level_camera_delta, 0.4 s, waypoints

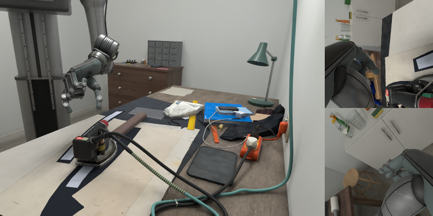R -941 65 290, 71 39 -58, -70 42 -58, 114, tips 18 -13 147, 25 124 148, 5 125 149, -15 125 145, -33 123 122. L -240 209 645, 32 76 -57, 89 -3 46, 47, tips 18 -11 148, 18 -101 149, 7 -52 88, -12 -48 78, -26 -46 71. Camera 375, 1 30 95, 100 -4 0

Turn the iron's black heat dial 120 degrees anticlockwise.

R501500500500500500500 L508514493508536480501t500501500i500500500m500499500r500500500l500500500
